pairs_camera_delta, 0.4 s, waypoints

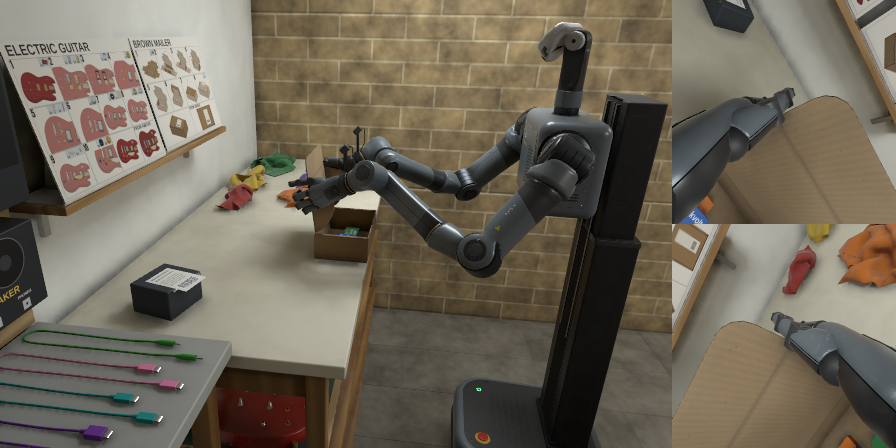R -60 -144 1544, -69 43 -58, -56 20 81, 0, tips 69 93 81, 27 81 105, 6 85 111, -16 77 106. L -79 -105 1446, -42 -14 90, 75 -61 25, 0, tips 68 -94 80, 27 -81 105, 6 -85 111, -15 -75 105. Base. Camera 1465, 2 -93 -37

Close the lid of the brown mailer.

R: position x=-1 y=+4 z=+0 rotation rx=-0.9 ry=+0.5 rz=+0.2 thumb thumb_x=-6 thumb_y=+4 thumb_z=-1 index index_x=+0 index_y=+0 index_z=+0 middle middle_x=+0 middle_y=+0 middle_z=+1 ring ring_x=+0 ring_y=+1 ring_z=+0 | L: position x=+0 y=+2 z=+3 rotation rx=+1.1 ry=-0.6 rz=-0.5 thumb thumb_x=-4 thumb_y=-2 thumb_z=+1 index index_x=+0 index_y=+1 index_z=+0 middle middle_x=+0 middle_y=+0 middle_z=+0 ring ring_x=+0 ring_y=-3 ring_z=+0 | base forward=+0 left=+0 turn_left=+0.0
